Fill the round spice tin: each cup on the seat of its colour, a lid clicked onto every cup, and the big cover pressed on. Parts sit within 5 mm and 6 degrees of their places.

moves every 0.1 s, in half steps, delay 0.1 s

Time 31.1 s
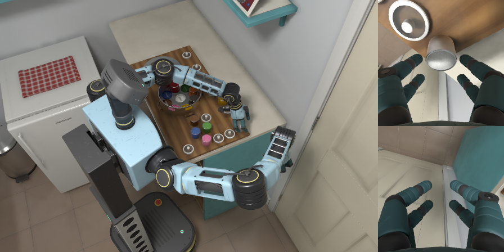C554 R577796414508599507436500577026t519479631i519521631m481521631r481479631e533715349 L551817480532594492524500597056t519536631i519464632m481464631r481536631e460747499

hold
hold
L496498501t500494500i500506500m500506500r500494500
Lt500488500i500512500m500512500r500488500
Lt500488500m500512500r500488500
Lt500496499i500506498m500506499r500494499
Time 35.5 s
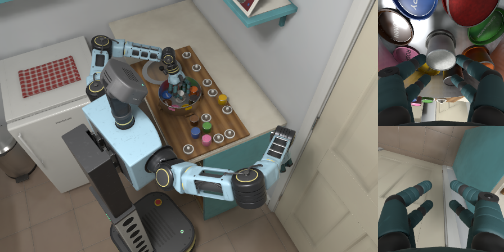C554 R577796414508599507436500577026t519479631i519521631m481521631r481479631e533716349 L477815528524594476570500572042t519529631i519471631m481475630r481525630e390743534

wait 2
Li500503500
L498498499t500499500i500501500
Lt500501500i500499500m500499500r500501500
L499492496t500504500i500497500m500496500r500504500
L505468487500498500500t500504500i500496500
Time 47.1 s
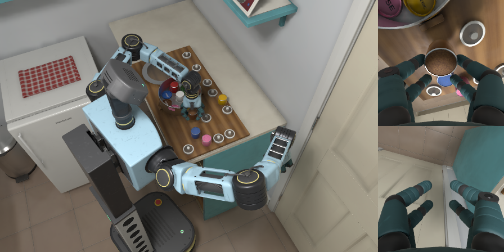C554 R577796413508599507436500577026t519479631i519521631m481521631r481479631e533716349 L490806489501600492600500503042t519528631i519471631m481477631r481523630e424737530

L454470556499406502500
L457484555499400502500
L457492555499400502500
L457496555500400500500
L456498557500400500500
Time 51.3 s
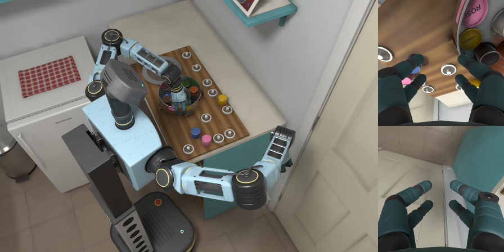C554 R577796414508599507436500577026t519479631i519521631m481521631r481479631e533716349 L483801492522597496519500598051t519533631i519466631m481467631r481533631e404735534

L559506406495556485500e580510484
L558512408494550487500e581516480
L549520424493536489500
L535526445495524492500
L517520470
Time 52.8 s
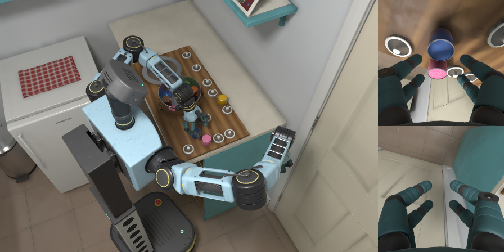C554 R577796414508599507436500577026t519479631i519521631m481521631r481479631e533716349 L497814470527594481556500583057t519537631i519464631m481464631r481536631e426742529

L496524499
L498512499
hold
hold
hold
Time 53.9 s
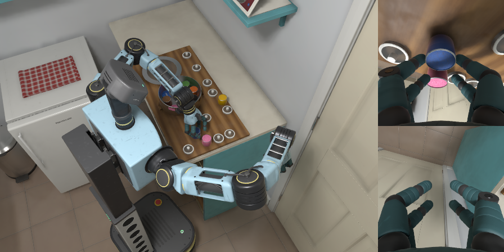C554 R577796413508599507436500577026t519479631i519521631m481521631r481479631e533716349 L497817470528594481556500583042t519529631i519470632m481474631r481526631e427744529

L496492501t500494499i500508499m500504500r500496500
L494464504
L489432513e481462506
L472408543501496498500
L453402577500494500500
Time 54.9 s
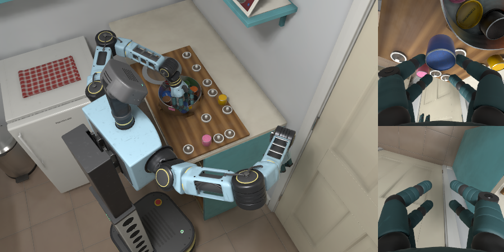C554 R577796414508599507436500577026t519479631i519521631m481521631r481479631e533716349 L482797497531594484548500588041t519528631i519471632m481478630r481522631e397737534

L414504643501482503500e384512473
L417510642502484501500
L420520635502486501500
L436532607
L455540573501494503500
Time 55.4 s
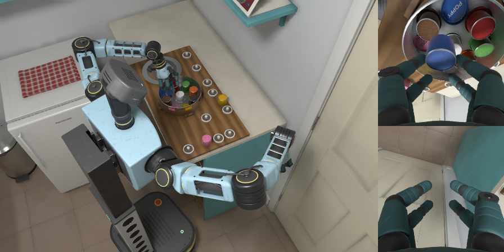C554 R577796414508599507436500577026t519479631i519521631m481521631r481479631e533716349 L464799528532594487538500593041t519528631i519471632m481478630r481522631e372741529

L476532538
L488516515
L495504502
hold
hold
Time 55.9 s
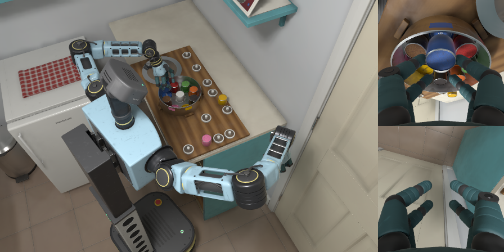C554 R577796414508599507436500577026t519479631i519521631m481521631r481479631e533716349 L460804535531594488536500593041t519528631i519471632m481478630r481522631e368742527

L498522499
L496544499
L496558499
L498554499
L498540499
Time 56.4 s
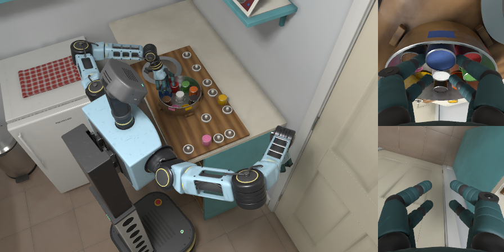C554 R577796414508599507436500577026t519479631i519521631m481521631r481479631e533716349 L460813535531594488536500593041t519528631i519471632m481478630r481522631e369744527

L498526499
hold
L499504497
hold
hold
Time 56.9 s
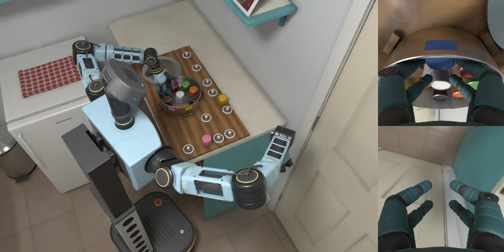C554 R577796414508599507436500577026t519479631i519521631m481521631r481479631e533716349 L460816535531594488536500593041t519528631i519471632m481478630r481522631e370744528

hold
L498498499t500498500i500504499
L498496499t500501500i500501500
Lt500502500i500498500m500498500r500502500
L499492497t500504500i500496500m500495500r500505500
L501466498t500505500i500494500m500491501r500510501
L510438497t500503500i500497500m500491501
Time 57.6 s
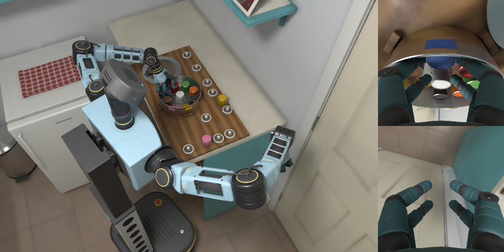C554 R577796414508599507436500577026t519479631i519521631m481521631r481479631e533716349 L460815535531594488536500593047t519531631i519468632m481475630r481524631e370744528

L549432488500504500500i500499499r500507500
L597444479500506500500t500499500
L635464472500510500500i500501500e628472540
L651482471500512500500m500499500
L653490470501516498500
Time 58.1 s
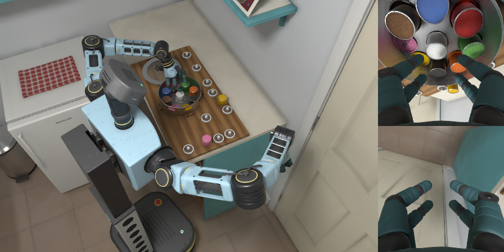C554 R577796414508599507436500577026t519479631i519521631m481521631r481479631e533716349 L477804532530594487540500592050t519533631i519467631m481468631r481533631e382741532

L652496468501516498500
L650498467501516498500
L650500467501516498500
L649502469501514496500
L642508470501512496500
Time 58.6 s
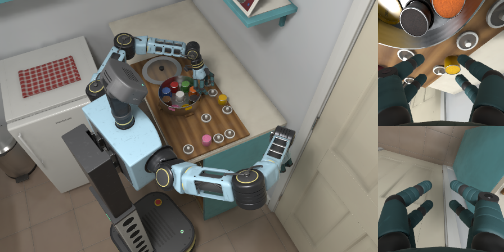C554 R577796414508599507436500577026t519479631i519521631m481521631r481479631e533716349 L511803526528594482551501586050t519533631i519467631m481468631r481533631e417740532

L617514476501508496500
L585518482
L546514491503502497500
hold
hold
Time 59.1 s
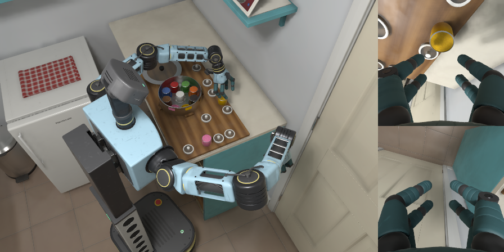C554 R578796413508599507436500577026t519479631i519521631m481521631r481479631e533716349 L533806521528594481556500583050t519533631i519467631m481468631r481533631e441744520

hold
L496500501500500500500
hold
hold
L494518500t500504500i500496500m500496500r500504500
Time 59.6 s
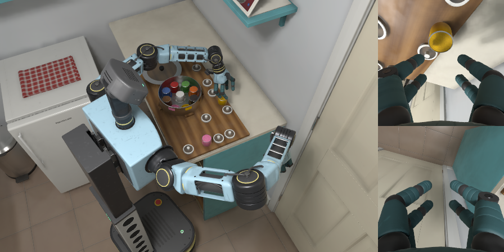C554 R577796414508599507436500577026t519479631i519521631m481521631r481479631e533716349 L533806521528594482556500583050t519533631i519467631m481468631r481533631e442744520

L491538501
L490550503r500503500
L495546502
L496534501
L496524499
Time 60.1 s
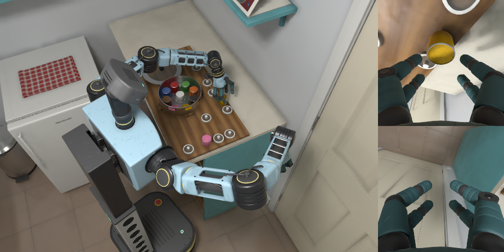C554 R577796414508599507436500577026t519479631i519521631m481521631r481479631e533716349 L532814522528594481556500583057t519536631i519464631m481464631r481536631e442748519

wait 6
L496498501
hold
hold
Lt500488500i500512500m500512500r500488500
hold
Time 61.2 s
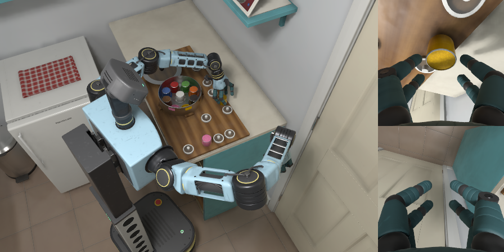C554 R577796414508599507436500577026t519479631i519521631m481521631r481479631e533716349 L532817522528594482556500583057t519536631i519463631m481464631r481536631e442749519

Lt500489500i500512500m500511500r500489500
Lt500498499i500505499m500504499r500496499
L494482498498502499500i500505498
L491450497498506499500
L479422494500522500500
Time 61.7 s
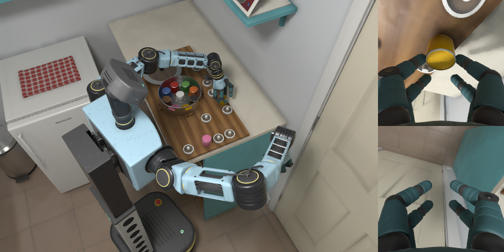C554 R577796414508599507436500577026t519479631i519521631m481521631r481479631e533716349 L532816522528594481556500583043t519529631i519470632m481476631r481525630e442749519

L460406488500550500500t500497499i500504499
L442416483500578500500
L433434480499600502500
L430458481499612502500
L431472484499620502500
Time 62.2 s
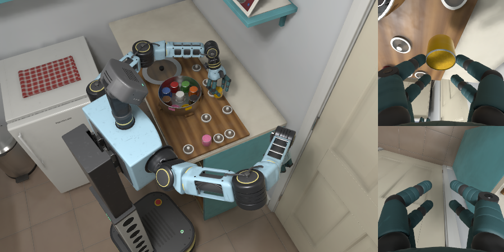C554 R577796413508599507436500577026t519479631i519521631m481521631r481479631e533716349 L523799519518594472584500554042t519529631i519470631m481475631r481525630e437742523

L435482485497622501500
L436488488497624501500
L438492490499624502500
L439494493500626500500e514486490
L442496496500626500500
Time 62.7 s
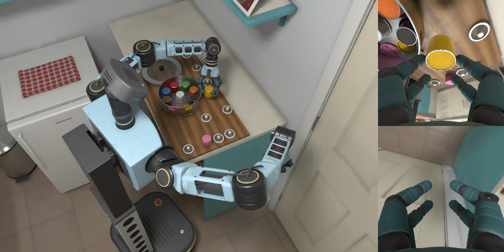C554 R577796414508599507436500577026t519479631i519521631m481521631r481479631e533716349 L509795516488594469594500465042t519529631i519470631m481475631r481525630e439741522

L443498499499624502500
L444498501499624502500
L446500502499624502500
L448500503499624502500
L451502501500622500500
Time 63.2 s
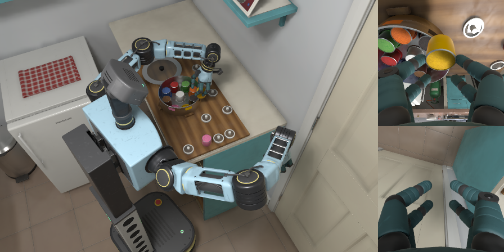C554 R577796413508599507436500577026t519479631i519521631m481521631r481479631e533716349 L497795516468594492524500403042t519529631i519470631m481475631r481525630e438738523

L451502501500622500500
L451504499500620500500
L448508498499618502500
L447514494499612502500e440492525
L451526493499592502500e446498521
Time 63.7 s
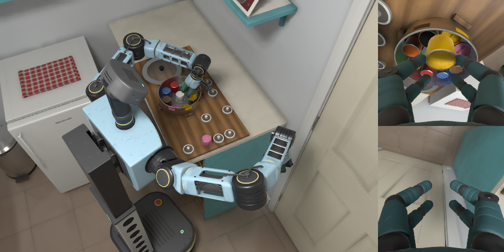C554 R577796413508599507436500577026t519479631i519521631m481521631r481479631e533716349 L486796517475594522436501424042t519529631i519470631m481475631r481525630e427736528

L466542494499558502500e466508513
L480544497499528502500e485512505
L492530499e497508501
Le500504500
hold
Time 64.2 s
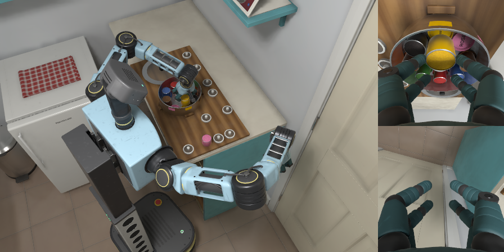C554 R577796414508599507436500577026t519479631i519521631m481521631r481479631e533716349 L480804516486594531409500459042t519529631i519470631m481475631r481525630e420737531

hold
hold
L499520497
L499544496
L499556496
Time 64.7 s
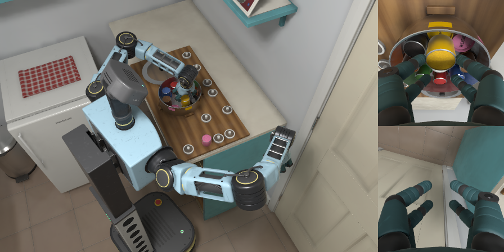C554 R577796414508599507436500577026t519479631i519521631m481521631r481479631e533717349 L480805516486594531409500458042t519529631i519470631m481475631r481525630e420737531

L499554497
L498540499
L498526499
L496514499
hold
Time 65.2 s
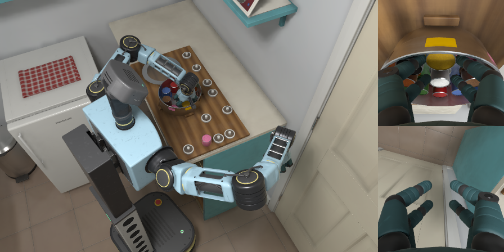C554 R577796414508599507436500577026t519479631i519521631m481521631r481479631e533717349 L480815516486594531409500458042t519529631i519470631m481475631r481525630e422742531

hold
hold
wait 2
L498498499t500498500i500503500
L498496499t500499500i500501500
Lt500502500i500498500m500498500r500502500
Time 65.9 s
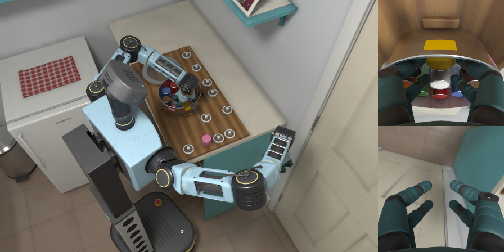C554 R577796414508599507436500577026t519479631i519521631m481521631r481479631e533717349 L480816515486594531409500458043t519529631i519470631m481475631r481525630e422742531

L497492501t500504500i500496500m500496500r500504500
L497464501m500496500r500504500
L500432494501502498500t500501500i500498500m500495500r500505500
L517416459500508500500i500500499m500495500
L539420421500518500500t500501500i500501500r500503501
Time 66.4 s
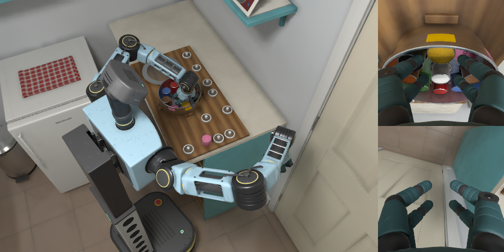C554 R577796414508599507436500577026t519479631i519521631m481521631r481479631e533717349 L481810515486594531409500459050t519532631i519467631m481471631r481529630e421740531

L558444387500530500500t500501500r500503501
L565470372500538500500
L567488367500542500500
L567498367498544499500
L565510366498542499500
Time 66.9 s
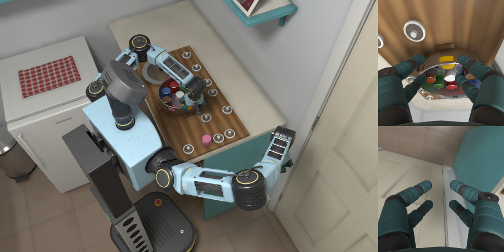C554 R577796413508599507436500577026t519479631i519521631m481521631r481479631e533716349 L493799493493594534402500480049t519533631i519468631m481468631r481532631e438735522

L563520372498538499500
L550532397498528499500
L535540427499518497500
L515532463
L505518487499504497500
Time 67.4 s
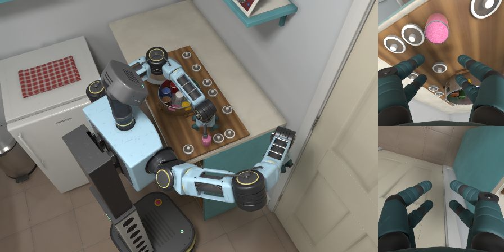C554 R577796413508599507436500577026t519479631i519521631m481521631r481479631e533716349 L506804467501594534400499505049t519533631i519468631m481468631r481533631e455738505

hold
hold
hold
hold
hold
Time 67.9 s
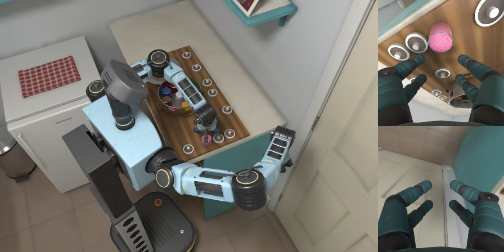C554 R577796414508599507436500577026t519479631i519521631m481521631r481479631e533716349 L507806466503594534400500507049t519533631i519468631m481468631r481533631e456739504

L496518499t500504500i500496500m500496500r500504500
L497538497
L497550497
L499548497
L498536499
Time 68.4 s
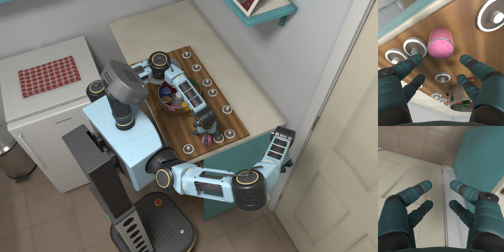C554 R577796414508599507436500577026t519479631i519521631m481521631r481479631e533716349 L507811465502594534400500507056t519536631i519465631m481465631r481536631e457742503

L497524501
L497512501
hold
hold
hold
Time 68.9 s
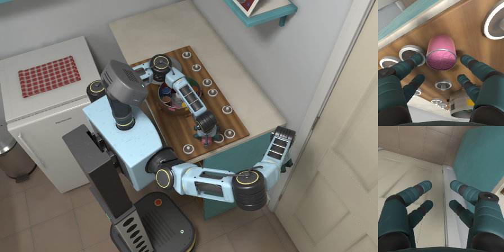C554 R577796414508599507436500577026t519479631i519521631m481521631r481479631e533716349 L507817465503594534400500507057t519537631i519464631m481464631r481536631e458745503

Lt500488500i500512500m500512500r500488500
hold
Lt500489500i500511500m500511500r500489500
Lt500499500i500504499m500503500r500497499
L496480501
L494450504500502500500
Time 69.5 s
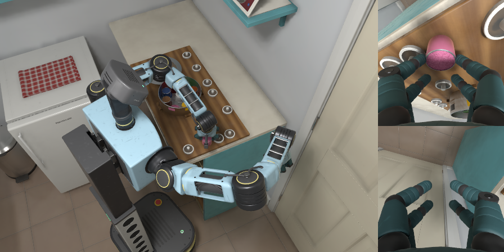C554 R577796413508599507436500577026t519479631i519521631m481521631r481479631e533716349 L507817465503594533400500507041t519528631i519471632m481475631r481525631e458745503

L483416517t500494499i500507499m500503499r500496499
L466390541500506500500
L443392569499510502500
L425416596499514502500
L413448613501518503500
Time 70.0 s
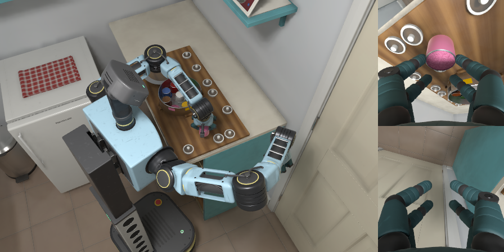C554 R577796413508599507436500577026t519479631i519521631m481521631r481479631e533716349 L503800471504594533401501510041t519528631i519471631m481477630r481522630e451735511

L405474621502522501500
L402490624502524501500
L402500624501524503500
L404512620501522503500
L407526617501518503500
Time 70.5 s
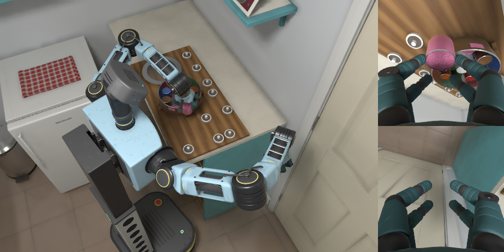C554 R577796414508599507436500577026t519479631i519521631m481521631r481479631e533717349 L483793497510594532404501527041t519528631i519471631m481478630r481522630e421732530

L421542595502514501500e372526513
L449558560
L475554527
L491534507
hold
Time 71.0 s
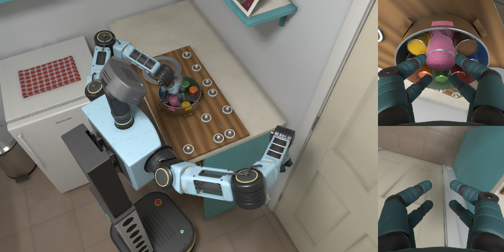C554 R577796414508599507436500577026t519479631i519521631m481521631r481479631e533716349 L469802515513594531407501536041t519528631i519471631m481478630r481522630e396738534

hold
L496500499
hold
L498512499
L498534499
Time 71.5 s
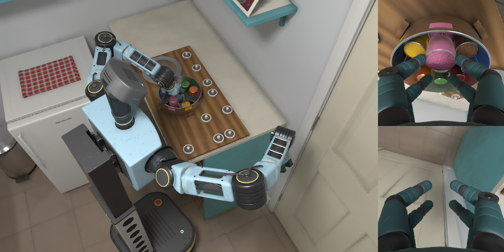C554 R577796414508599507436500577026t519479631i519521631m481521631r481479631e533716349 L469804516512594532407500536041t519528631i519471631m481478630r481522630e396738534

L496550499
L496556499
L496548499
L496534499
L498520499
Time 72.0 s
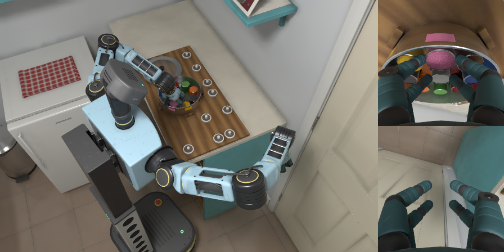C554 R577796414508599507436500577026t519479631i519521631m481521631r481479631e533716349 L469814516512594532407500536041t519528631i519471631m481478630r481522630e397742534

L498508499
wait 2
L498500499t500498499i500504499
L498498499t501500500i500501500
Lt500502500i500498500m500498500r500502500
L498494499t500504500i500496500m500495500r500505500
L498468499t500505500i500494500m500492501r500509501
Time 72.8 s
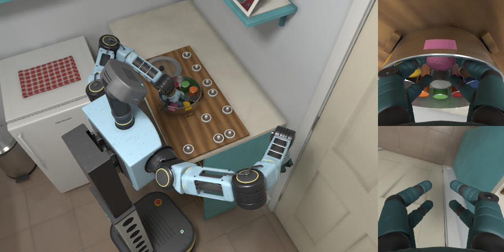C554 R577796414508599507436500577026t519479631i519521631m481521631r481479631e533716349 L469816515512594531407500536043t519529631i519470631m481478630r481522630e398743534

L498438499i500496500m500492501r500508501
L498420499t500501500i500499500m500494501r500506501
L498422499r500504501
L498448499i500501500m500498500
L498474499499500502500
